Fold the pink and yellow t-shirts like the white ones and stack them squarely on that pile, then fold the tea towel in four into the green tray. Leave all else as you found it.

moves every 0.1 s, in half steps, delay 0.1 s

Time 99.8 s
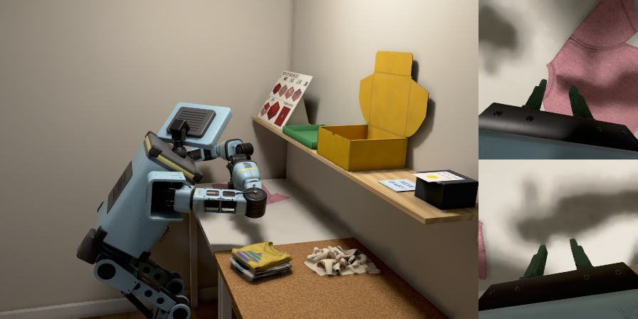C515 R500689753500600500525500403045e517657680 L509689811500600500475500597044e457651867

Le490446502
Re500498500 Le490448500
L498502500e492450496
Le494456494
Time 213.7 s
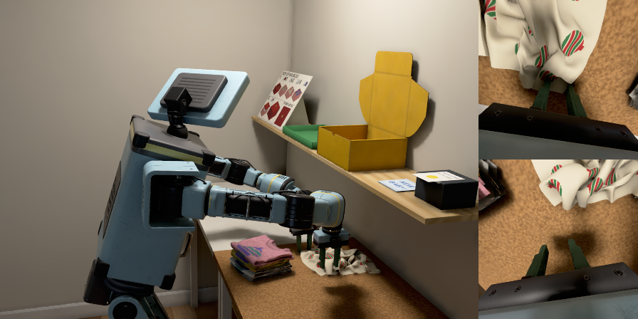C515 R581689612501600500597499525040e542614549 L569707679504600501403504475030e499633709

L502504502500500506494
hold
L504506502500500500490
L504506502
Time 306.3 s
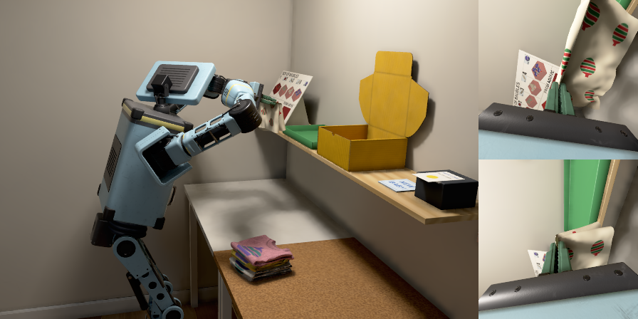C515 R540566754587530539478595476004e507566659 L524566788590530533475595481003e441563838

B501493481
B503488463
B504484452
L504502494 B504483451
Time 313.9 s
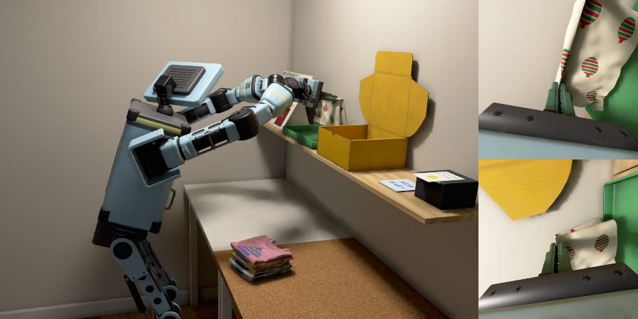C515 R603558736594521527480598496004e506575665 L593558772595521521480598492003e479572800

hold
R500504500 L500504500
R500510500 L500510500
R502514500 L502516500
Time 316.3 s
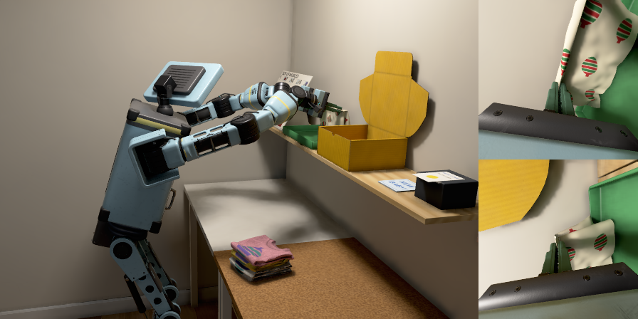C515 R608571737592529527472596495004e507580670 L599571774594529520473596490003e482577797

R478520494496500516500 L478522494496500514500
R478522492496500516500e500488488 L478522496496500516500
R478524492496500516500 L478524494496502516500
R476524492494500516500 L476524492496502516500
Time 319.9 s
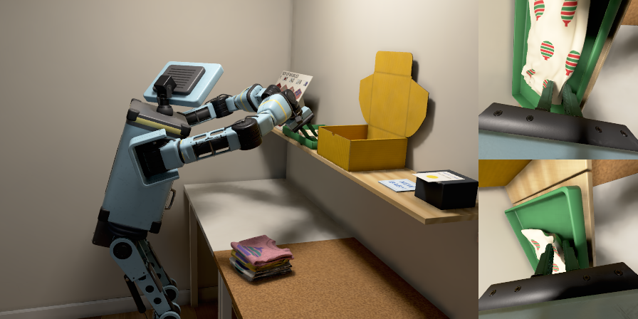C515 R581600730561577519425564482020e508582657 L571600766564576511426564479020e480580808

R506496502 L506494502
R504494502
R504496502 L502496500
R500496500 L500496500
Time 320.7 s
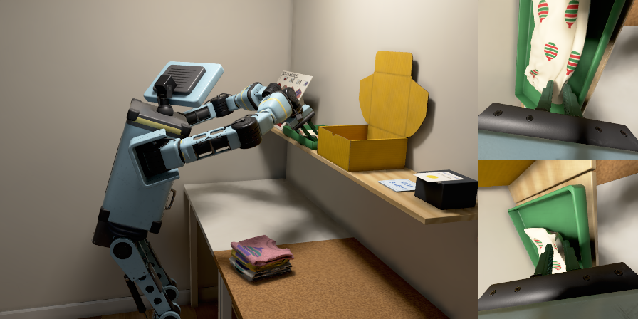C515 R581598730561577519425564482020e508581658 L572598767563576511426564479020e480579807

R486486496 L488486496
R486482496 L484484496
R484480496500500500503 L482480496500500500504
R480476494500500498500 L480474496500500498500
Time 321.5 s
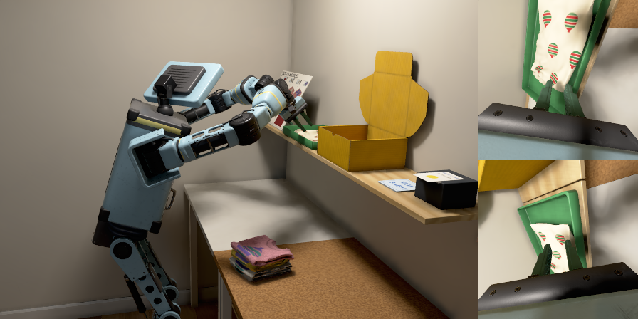C515 R573588728563575520427566483026e506577653 L563588765565575512428566480028e477574809

R466456486500500494505 L464456494502498496503e482472510
R466458484500500494500 L462458494502500496500e482472508
R464460484502500494500 L462462494502500494503e482478512
R464464482502500494500 L462466496502500494500e480478514
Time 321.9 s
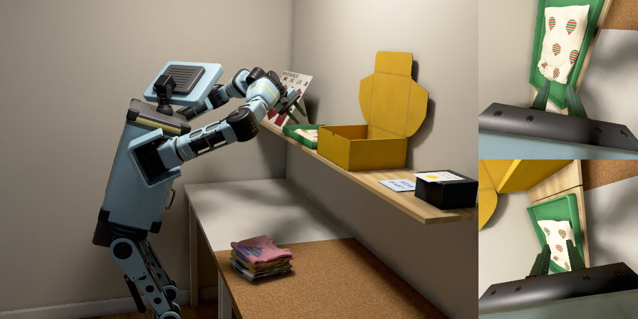C515 R565578725567571520431570483031e504572649 L555578764569572513431570480034e473569812

R466470482502500494505 L462468496502500494500e480480514
R466470482502500494500 L460468497502500494500e482482512
R464470482502500494500 L460470499502500494504e484488514
R466474480502500494500 L462474498502500494500e482486514
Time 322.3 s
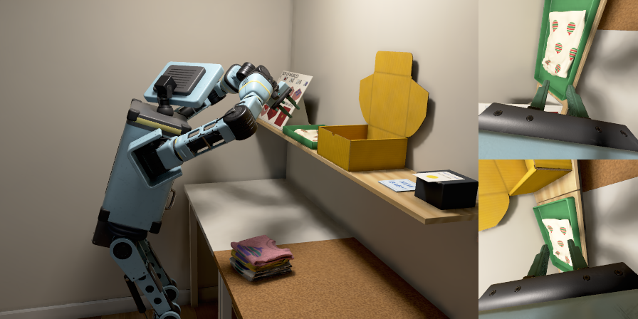C515 R557571721571568521434574484036e502570643 L547571763572568514435573481038e469565815

R470478482502500496504 L464478498502500494500e482484512
R474480484502500496500 L468482498502500496500e488492510
R476484488 L472486498500500496500e492496508
R486492492 L484492500e496498504
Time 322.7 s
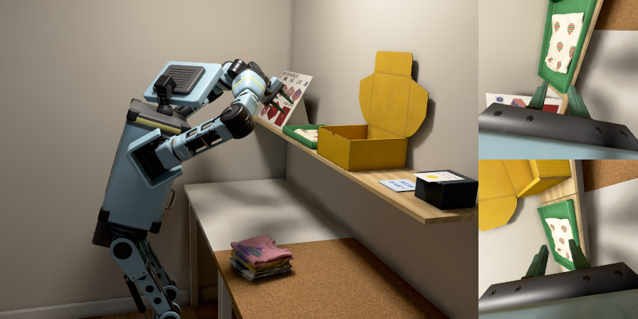C515 R551566718573564522437576485040e500567638 L539567763575565514438576482038e466562818

L496496500500500500503e496494500
hold
R502502500
hold
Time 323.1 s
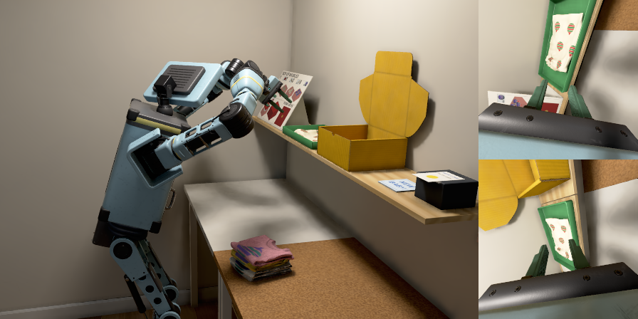C515 R549566717573565522437576485040e499567637 L538566763575564514438577482041e465561818

hold
R500500500500500498500
R500500500
hold
hold
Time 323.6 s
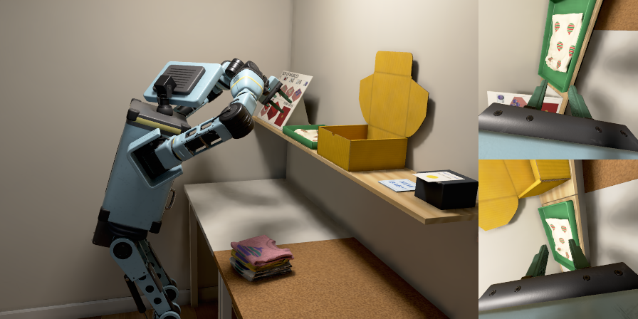C515 R550566717574564522438577485040e499567637 L538566763575564514438577482041e465561818

hold
hold
hold
hold
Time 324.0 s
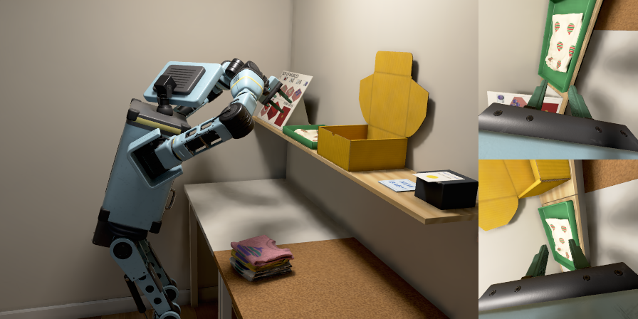C515 R550566717574564522438577485040e499567637 L538566763575564514438577482041e465561818

hold
hold
hold
hold
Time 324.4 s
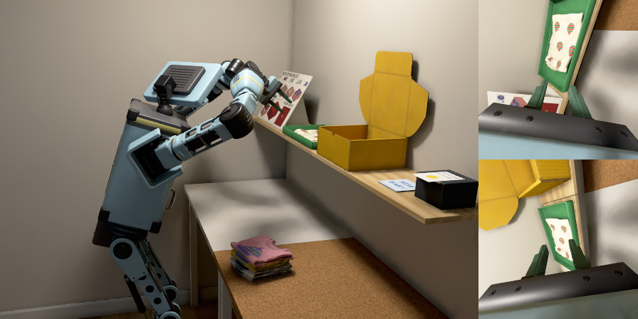C515 R550566717574564522438577485040e499567637 L538566763575564514438577482041e465561818

done
